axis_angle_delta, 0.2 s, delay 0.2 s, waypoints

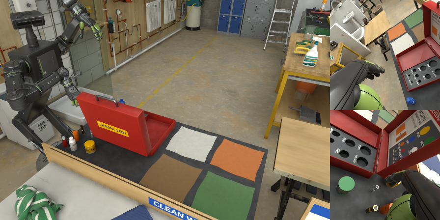R 427 -185 184, 1 2 -100, 90 -43 0, 96, tips 15 -12 123, 24 105 124, 6 106 125, -10 40 66, -22 39 60. L 452 2 563, 0 1 -100, -100 0 0, 96, tips 15 12 123, 21 -106 124, 4 -106 125, -13 -107 122, -28 -104 102. Base. Camera 1299 -1218 996, -24 79 -56, 95 30 1

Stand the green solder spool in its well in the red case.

right position: 0.8 0.7 -0.2; rotation: -0.69 0.72 0.04 0.4; thumb: 0.0 0.0 0.0; middle: -0.1 0.0 0.0; ring: 0.0 0.0 0.0; little: 0.0 0.0 0.0
left position: 1.2 1.0 -0.4; rotation: -0.84 0.52 0.15 0.4
base: 5.3 4.8 0.0
